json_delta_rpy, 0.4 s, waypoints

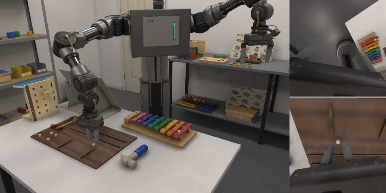R 501 -413 54, 0 0 -100, -49 -87 0, 27. L 536 353 401, 0 0 -100, 0 -100 0, 110. Base. Camera 1507 -284 643, -93 12 -36, 14 99 -3

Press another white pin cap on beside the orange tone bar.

{"right": {"position": {"x": -0.4, "y": -0.9, "z": -31.0}}, "left": {"position": {"x": 0.3, "y": -0.2, "z": 0.0}}}
